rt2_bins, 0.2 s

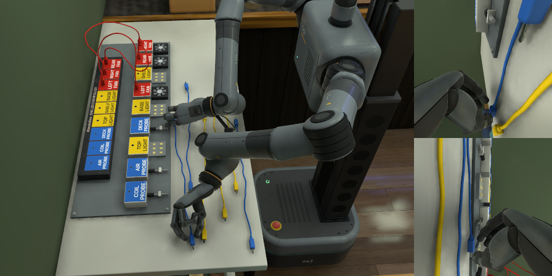R 549 46 31, 49 -64 -60, 86 48 18, 19, tips 17 29 124, 25 64 125, 6 64 125, -13 41 67. L 513 485 26, -3 79 -61, -96 -19 -19, 19, tips 17 -29 123, 25 -65 124, 6 -65 125, -13 -40 66. Base. Camera 506 1068 1040, -4 -67 -74, -100 6 0

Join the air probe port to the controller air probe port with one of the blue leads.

0 128 128 124 128 128 131 204 128 128 128 128 128 128 128 128 128 128 128 128 128 128 123 128 128 130 205 128 128 128 128 128 128 128 128 128 128 128 128 128 128 128
